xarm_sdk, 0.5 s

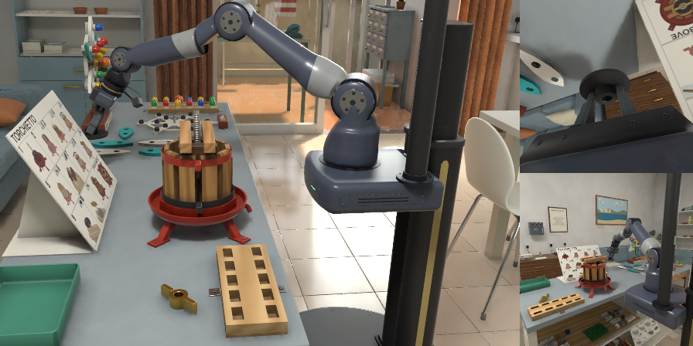R 759 -239 133, 48 -4 -88, 8 100 0, 37. Base. Camera 493 1378 587, -13 -93 -35, -99 13 2
arm.set_servo_cartesian([759.1, -238.7, 133.2, 179.8, 28.7, 175.3])
arm.set_gripper_position(288)
base.move(0.0, 0.0, 0.0)

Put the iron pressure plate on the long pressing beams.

arm.set_servo_cartesian([681.9, -136.1, 195.1, 179.7, 28.7, 185.2])
arm.set_gripper_position(212)
base.move(0.0, -0.1, 0.0)
